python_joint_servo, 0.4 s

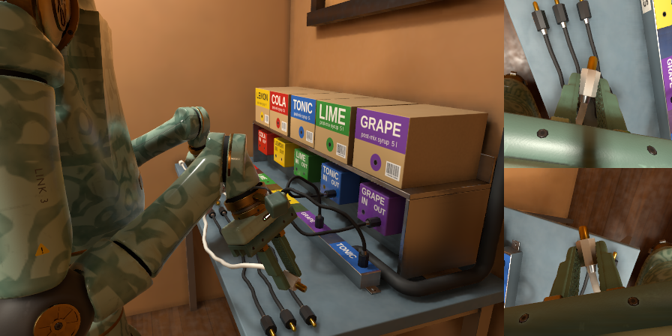R joints 0 17 -27 128 36 -130 137, 356 -219 932, 39 -24 -89, -85 -47 -24, 20. L joints -3 13 -23 128 32 -128 131, 354 224 933, 39 24 -89, 85 -47 25, 20. Torso joints 438. Base. Camera 158 -663 1253, 29 91 -28, 95 -30 -1
right.servo_j([-0.003, 0.290, -0.466, 2.226, 0.625, -2.264, 2.390])
right.gripper.move(0.020)
left.servo_j([-0.050, 0.220, -0.396, 2.240, 0.553, -2.229, 2.278])
left.gripper.move(0.020)
torso.move(0.438)
base.move(0.000, 0.000, 0.000)

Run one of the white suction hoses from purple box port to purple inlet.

right.servo_j([0.007, 0.290, -0.472, 2.237, 0.633, -2.262, 2.373])
right.gripper.move(0.000)
left.servo_j([-0.038, 0.215, -0.402, 2.243, 0.565, -2.228, 2.261])
left.gripper.move(0.000)
